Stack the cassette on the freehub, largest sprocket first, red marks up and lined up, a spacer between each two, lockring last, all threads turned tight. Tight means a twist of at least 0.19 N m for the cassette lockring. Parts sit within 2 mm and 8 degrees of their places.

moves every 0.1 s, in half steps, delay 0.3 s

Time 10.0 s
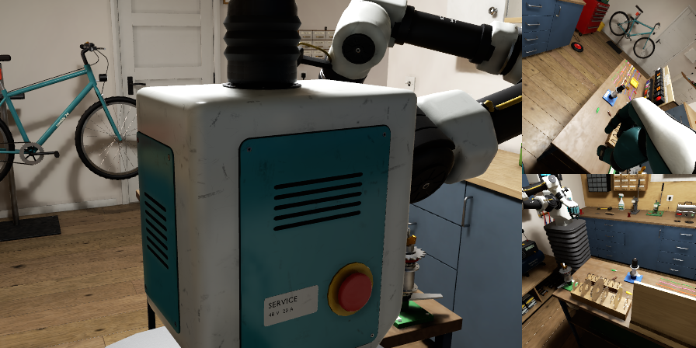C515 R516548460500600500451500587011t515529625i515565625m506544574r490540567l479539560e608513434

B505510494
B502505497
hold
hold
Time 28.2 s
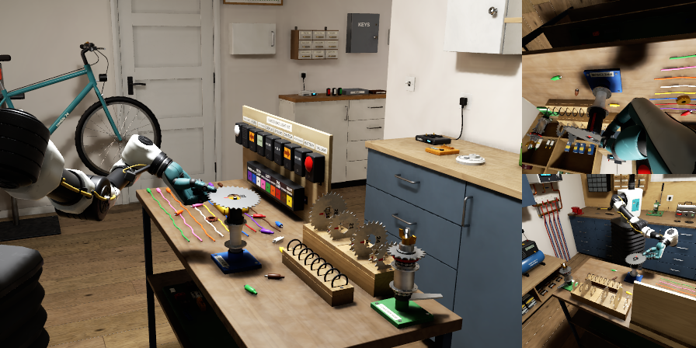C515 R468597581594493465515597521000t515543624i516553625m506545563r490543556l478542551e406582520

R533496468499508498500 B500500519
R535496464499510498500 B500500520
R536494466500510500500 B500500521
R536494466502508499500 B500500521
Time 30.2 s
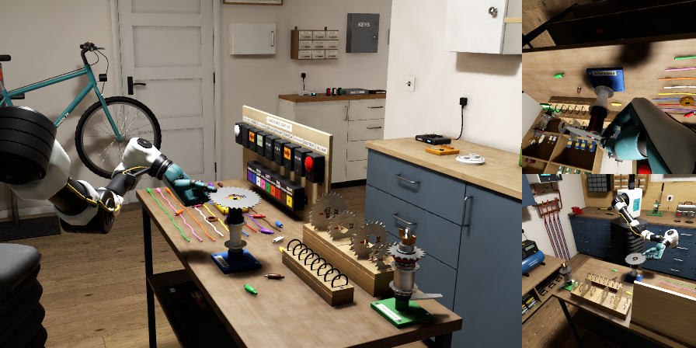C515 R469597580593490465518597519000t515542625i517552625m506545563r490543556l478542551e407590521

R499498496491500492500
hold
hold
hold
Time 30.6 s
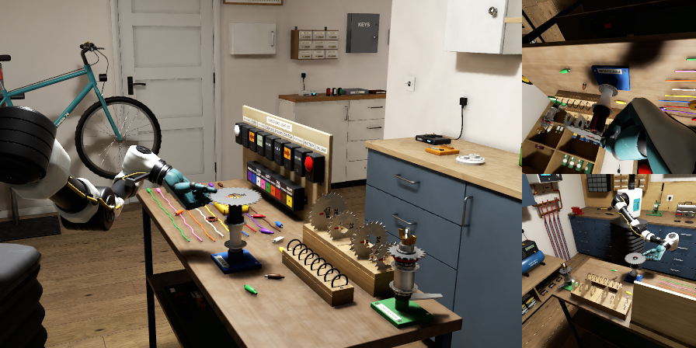C515 R469597580592480466525596511000t515542625i517552625m506545563r490543556l478542551e408588522

R499502498497502497500
R500510500495504497500
R499514498
R499514498
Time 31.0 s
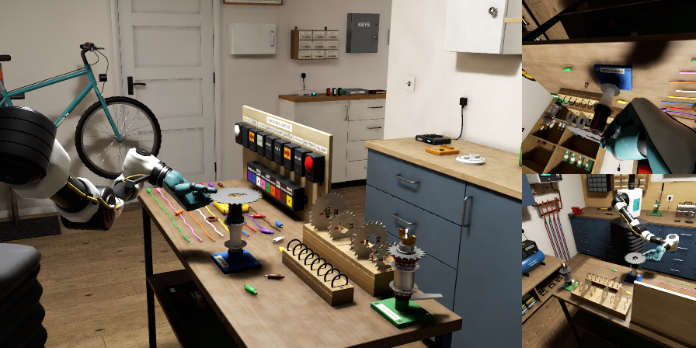C515 R469597580591477466527596508000t515542625i517552625m506545563r490543556l478542551e408588522

R497516497
R497516497
R497516497
R497520497
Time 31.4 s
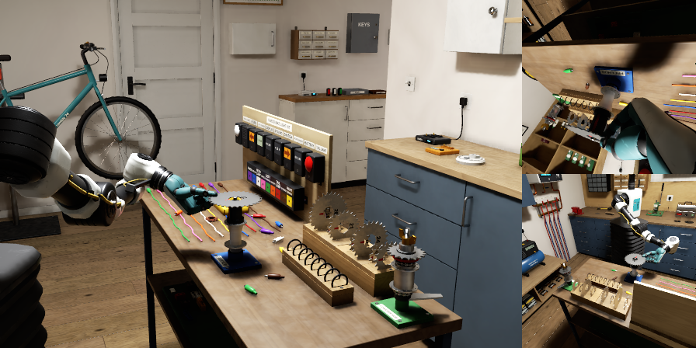C515 R469600580590475465528596505000t515542625i517552625m506545563r490543556l478542551e408586523

R497524497i506471483
R497526497
R499526498
R497524497
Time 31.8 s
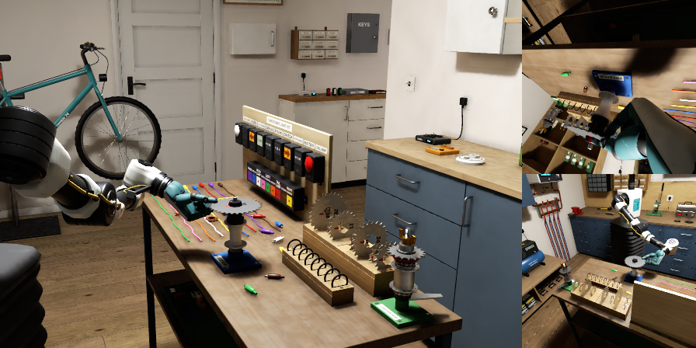C515 R469605580590475465528596505000t515542625i517552625m506545563r490543556l478542551e408586524

R497512497
R497502497
hold
hold
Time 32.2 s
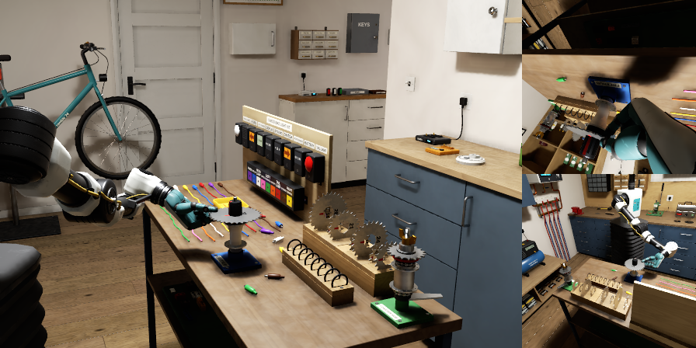C515 R469611580590475465528596505000t515542625i517552625m506545563r490543556l478542551e408585524

Rt504518492i503484493
Rt500499500i500499500
Rt500498500i500502500
Rt500497500i500504500
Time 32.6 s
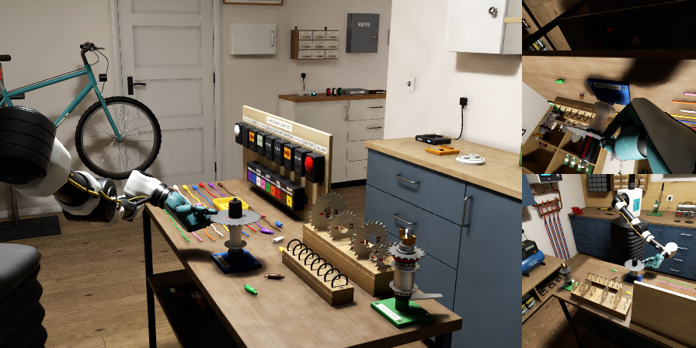C515 R469612580590475465528596505000t515542625i517552625m506545563r490543556l478542551e408585525

hold
hold
hold
hold
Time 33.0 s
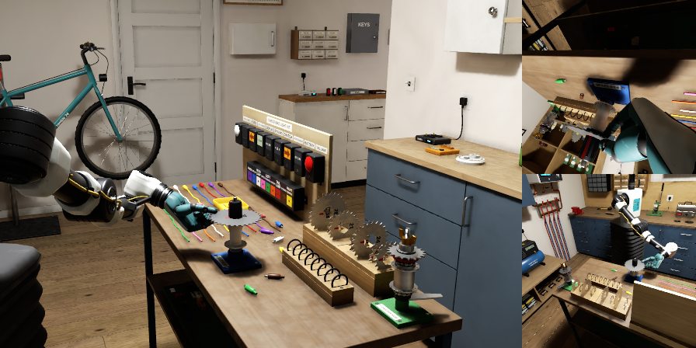C515 R469612580590475465528596505000t515539625i517555625m506545563r490543556l478542551e408585525

R490496500
R478496505
R465486510t500488500i499512500m500501503r500499502l500500502
R459470513t500476499i499524500m500500505r500498506l501498505
R465444510i499521500m500499504r500499504l500499503
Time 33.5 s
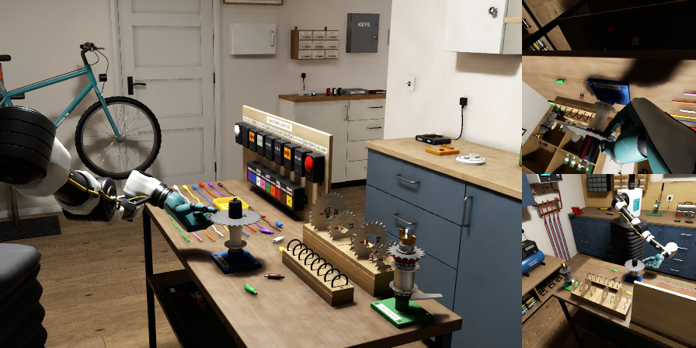C515 R468612581590475465528596505000t515537625i517556625m506545563r490543556l478542551e408584525

R481416502m500497505r500497504l501498505
R493408498t500495500m500499506r500498504
R499422496l501499504
R497450497m500501503l500500502
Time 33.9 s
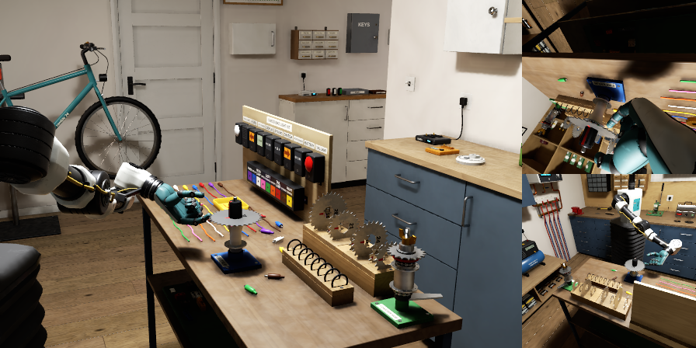C515 R462605583590475465528596505030t515516624i515578625m506544568r490541561l478541555e404581527

Rr500500502
Rr500501501
R497496497r500501501
hold
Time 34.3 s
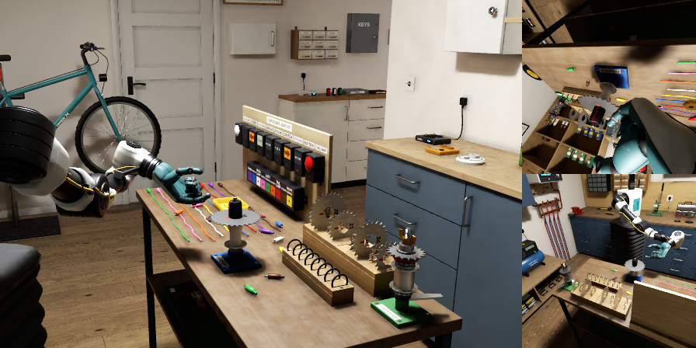C515 R462592583590476465528596505034t515513624i515580625m506544574r490539564l479539559e404582526

hold
B500501499
B501507490
B503517473
B505528455
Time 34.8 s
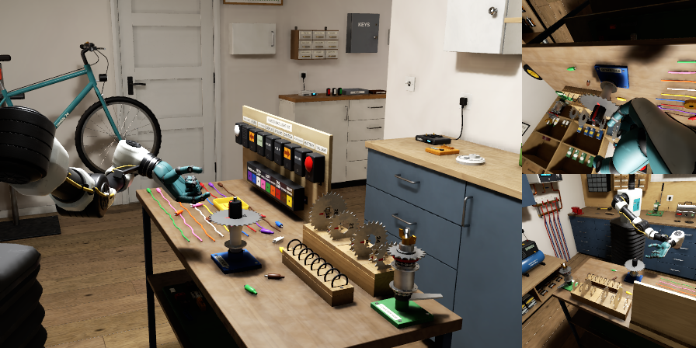C515 R462592583590475465528596505034t515513624i515580625m506544574r490540566l479539559e404582526

B506535445
B507537442
B506533448
B504523463
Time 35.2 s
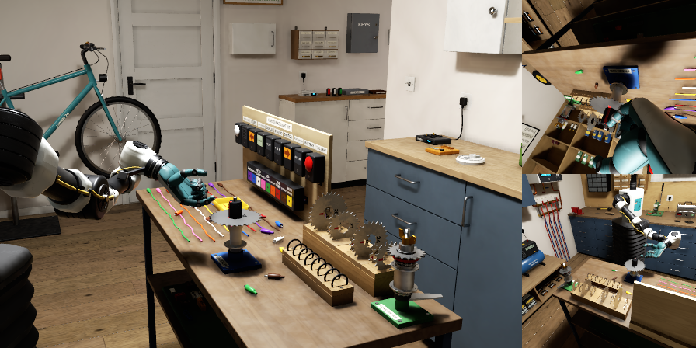C515 R466592575587475457529596503034t515513624i515580625m506544574r490540566l479539559e402582524

B502512481
hold
R506500495
hold
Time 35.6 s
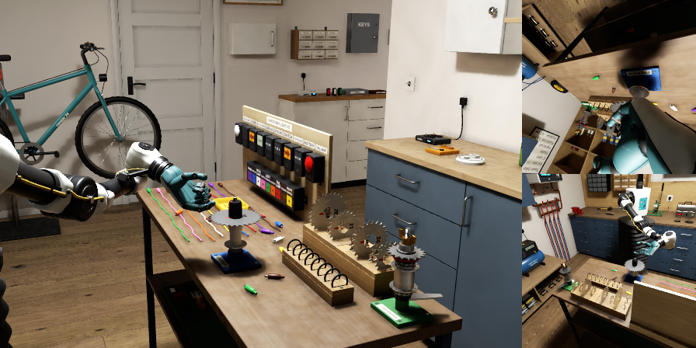C515 R467591563580475446529596498034t515513624i515580625m506544574r490540566l479539559e399582521

hold
hold
hold
hold
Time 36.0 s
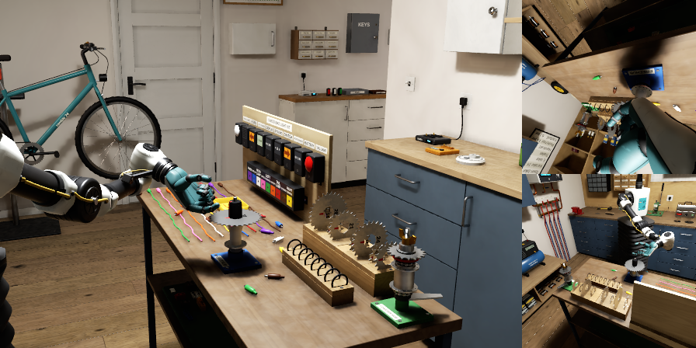C515 R470592563580475445529596499034t515513624i515580625m506544574r490540566l479539559e399582520

hold
R511504488508504501500
R522508482516508500500
R530500473524516501500
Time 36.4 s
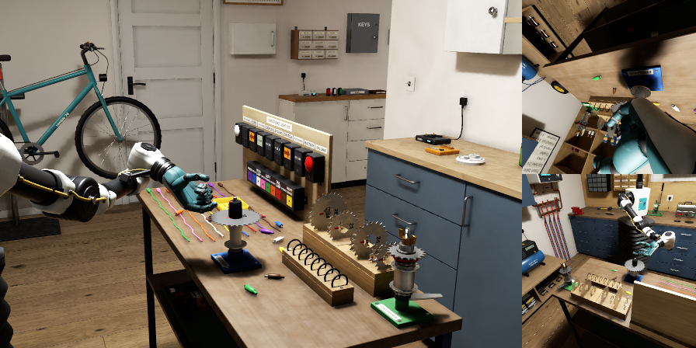C515 R468592563580475445529596499034t515513624i515580625m506544574r490540566l479539559e399582520

R532488469531520501500
R529476469534522501500
R527472470534524501500
R526472471534524501500
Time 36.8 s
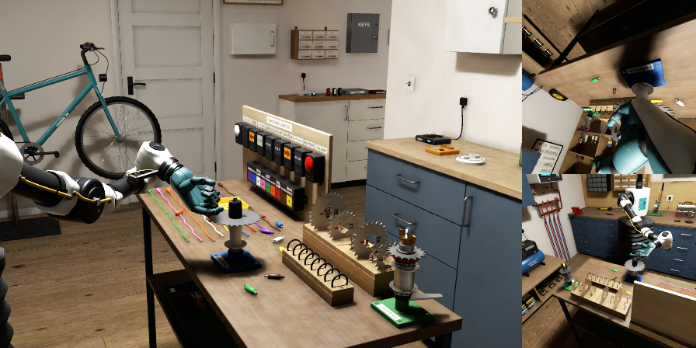C515 R473593559576483437528596508034t515513624i515580625m506544574r490540566l479539559e402583520

R527476473536524500500
R530482473536522500500
R536486474536522500500
R538498474536522500500
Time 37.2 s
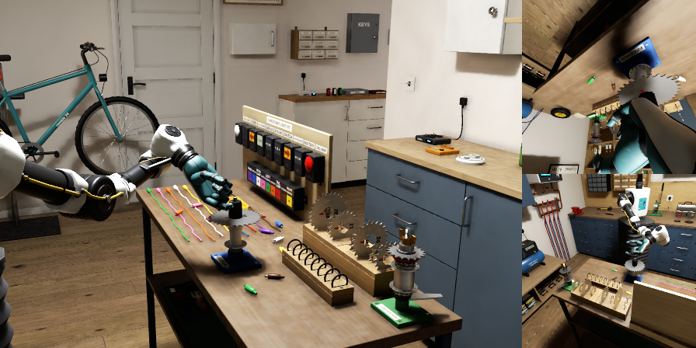C515 R479590553565500424531592526034t515513624i515580625m506544574r490540566l479539559e408581519

R544504475536522500500
R550512475536522500500
R551516477536522500500
R552522476536522500500
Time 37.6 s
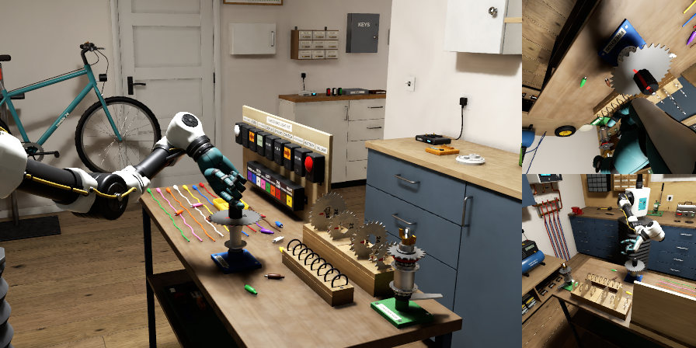C515 R486589548552519417536583542034t515513624i515580625m506544574r490540566l479539559e415580517

R554524474536522500500
R554524474536522500500
R554522477534524498500
R552520476534524498500
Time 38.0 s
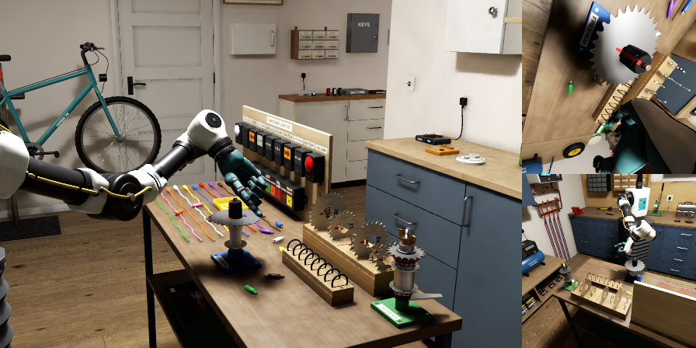C515 R495593544541537417543573554034t515513624i515580625m506544574r490540566l479539559e423579512

R552518476534524498500
R550514475534524498500
R547512475534524498500
R544510475533524499500
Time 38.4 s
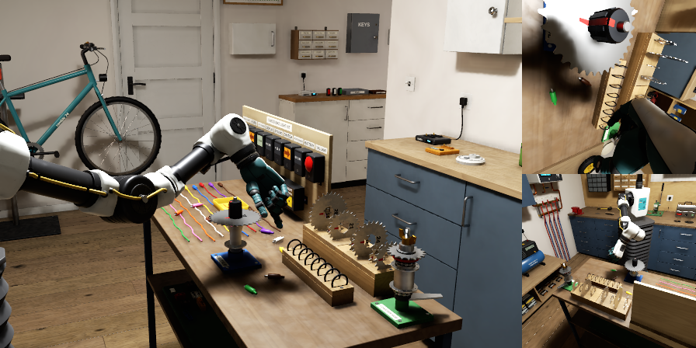C515 R507600539527558423554557562034t515513624i515580625m506544574r490540566l479539559e431578507

R544508475533524499500
R544508478536524500500
R542508476536524500500
R542510476536524500500
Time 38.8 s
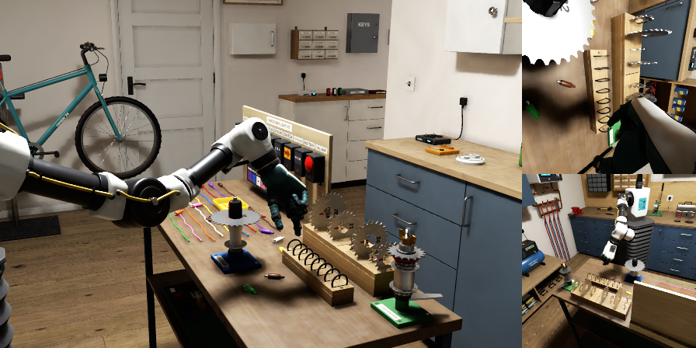C515 R516604535515574435565542563034t515513624i515580625m506544574r490540566l479539559e439578500

R541510477536522500500
R541514477536522500500
R541514477537522498500
R538516477536520500500
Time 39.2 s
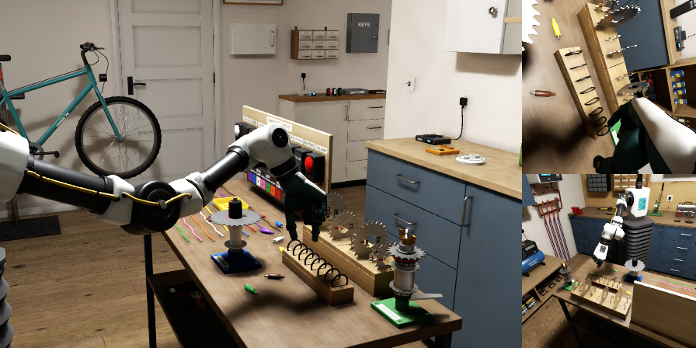C515 R525607532506588453575527560034t515513624i515580625m506544574r490540566l479539559e445578492

R537516475537520501500
R537518475537520501500
R536518474537522501500
R534522472535522502500
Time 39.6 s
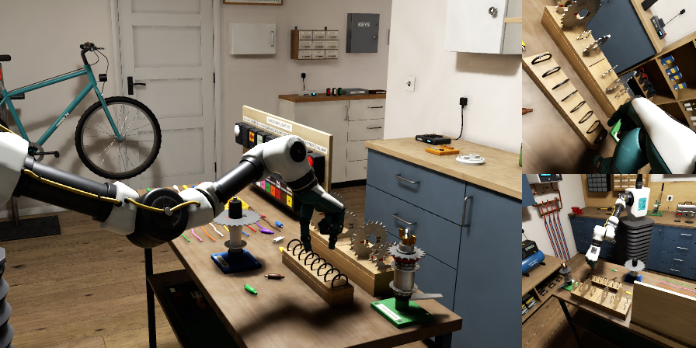C515 R533611529500597475583514554034t515513624i515580625m506544574r490540566l479539559e450579481

R533526474534520504500
R521536481524512501500
R507540489512506498500
R497530497
